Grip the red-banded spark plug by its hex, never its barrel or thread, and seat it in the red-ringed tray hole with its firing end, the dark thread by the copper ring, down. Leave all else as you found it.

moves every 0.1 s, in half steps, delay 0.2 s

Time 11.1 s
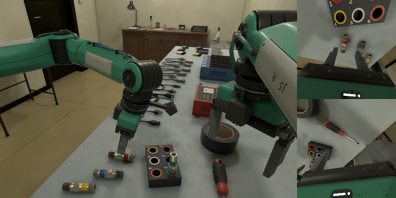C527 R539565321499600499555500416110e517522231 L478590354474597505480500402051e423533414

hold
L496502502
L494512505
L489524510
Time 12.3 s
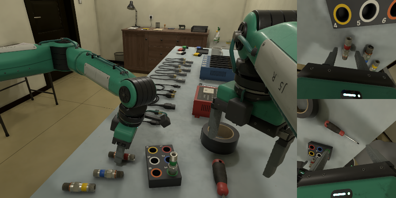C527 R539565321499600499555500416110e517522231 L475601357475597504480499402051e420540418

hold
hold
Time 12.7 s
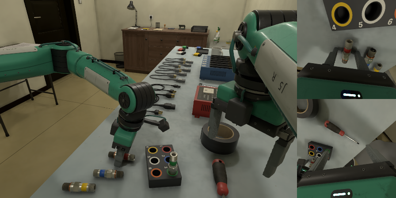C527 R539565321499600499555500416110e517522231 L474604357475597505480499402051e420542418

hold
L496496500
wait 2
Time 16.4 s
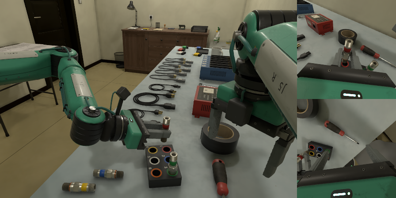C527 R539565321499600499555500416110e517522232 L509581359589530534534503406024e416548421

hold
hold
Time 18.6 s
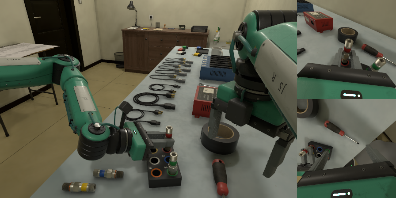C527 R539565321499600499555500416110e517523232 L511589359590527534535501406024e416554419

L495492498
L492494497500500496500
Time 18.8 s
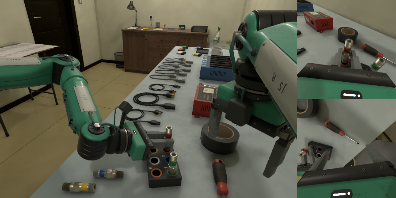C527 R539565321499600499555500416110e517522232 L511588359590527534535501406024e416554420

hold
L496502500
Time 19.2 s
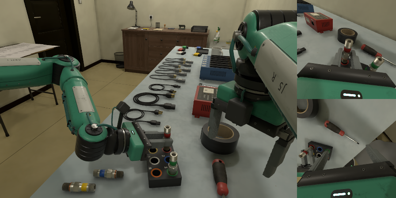C527 R539565321499600499555500416110e517522232 L510588359590526534535500406024e416555420

L497508499
L497510499
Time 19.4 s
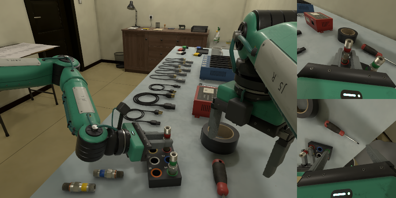C527 R539565321499600499555500416110e517522232 L510589359590525534535500406024e416555420

L498510501
L497510499
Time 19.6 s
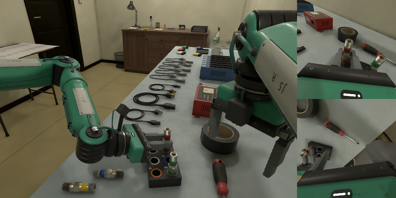C527 R539565321499600499555500416110e517522232 L510590359590526534535500406024e416556419

L496508502
L496508502
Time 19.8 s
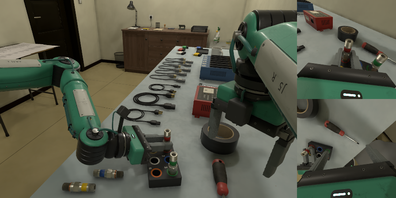C527 R539565321499600499555500416110e517522232 L511591359590526534535500406024e416556419

L498506501
L497506499
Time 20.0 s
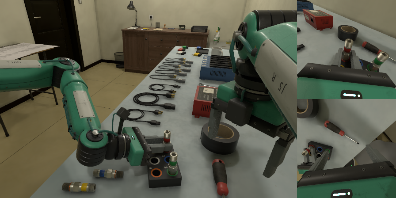C527 R539565321499600499555500416110e517522232 L510592359590526534535500406024e416557419

L497506499
L498508501
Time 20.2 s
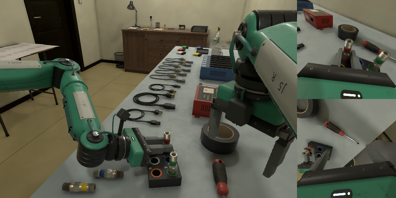C527 R539565321499600499555500416110e517522232 L510593359591526534535500406024e416558419

L498498501
hold
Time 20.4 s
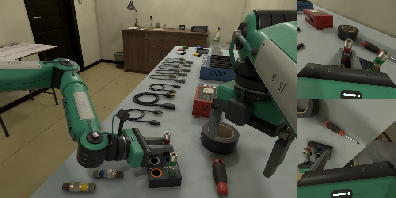C527 R538565321499600499555500416110e517522232 L510593359591525534535500406024e416558419

hold
hold
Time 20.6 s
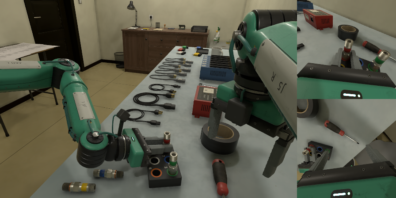C527 R538565321500600499555500416110e517522232 L510593359591525534535500406024e416558419

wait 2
L497498499500500500520
hold
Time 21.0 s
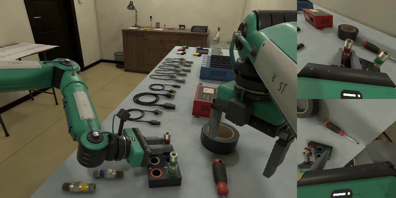C527 R539565321499600499555500416110e517523232 L510593359591526534535500406024e416558419

hold
hold
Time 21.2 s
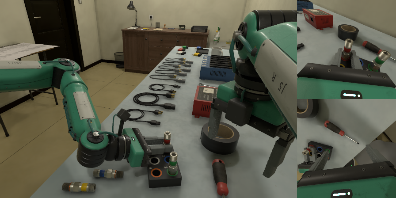C527 R539565321499600499555500416110e517522232 L510593359590526534535500406037e416558419

L496492500
L490474498
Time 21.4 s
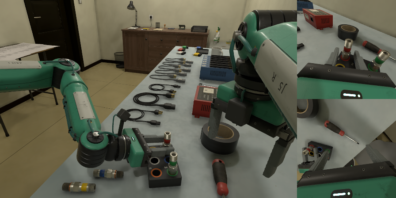C527 R539565321499600499555500416110e517522232 L510593359590526534535500406044e416558419

L480452494
L468434489
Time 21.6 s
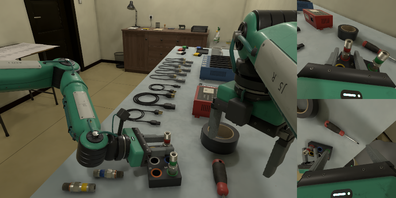C527 R539565321499600499555500416110e517522232 L510592359590526534535500406044e416558419

L458428486
L455428484
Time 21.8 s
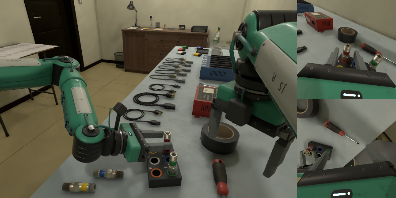C527 R539565321499600499555500416110e517522232 L509588358591526534535500406044e416555420

L455438484
L460448486
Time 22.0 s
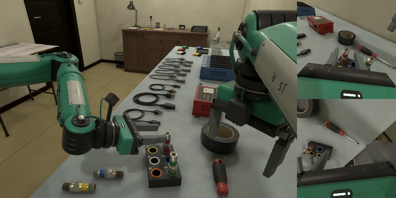C527 R538565321499600499555500416110e517522232 L505581357591526534535500406044e415552421

L468462489
hold
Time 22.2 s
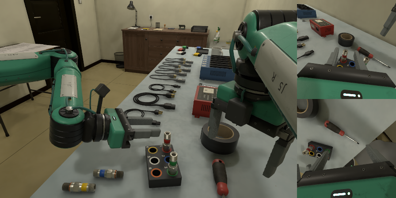C527 R539565321499600499555500416110e517522231 L499573355591526534535500406044e415549422

L495494498
hold
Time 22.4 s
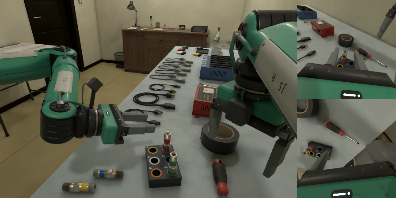C527 R539565321499600499555500416110e517522232 L497570354591526534535500406044e415547422

L497498499
hold
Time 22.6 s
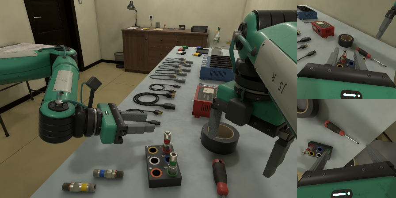C527 R539565321499600499555500416110e517522232 L496569354590526534535500406044e415547422

hold
hold
hold
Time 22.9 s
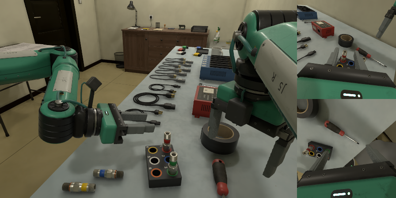C527 R539565321499600499555500416110e517522232 L496569354590526534535500406044e415547422

hold
hold
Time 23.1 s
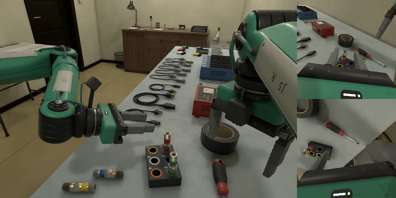C527 R538565321499600499555500416110e517522232 L496569354590526534535500406044e415547422

hold
hold
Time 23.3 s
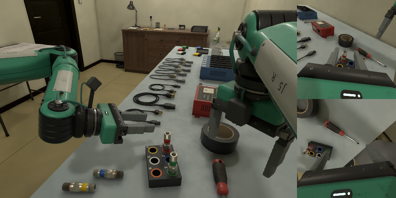C527 R539565321499600499555500416110e517522232 L496569354590526534535500406044e415547422

hold
hold
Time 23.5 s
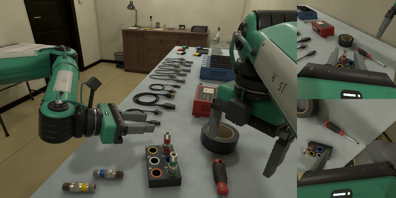C527 R539565321499600499555500416110e517522232 L496569354590526534535500406044e415547422

done
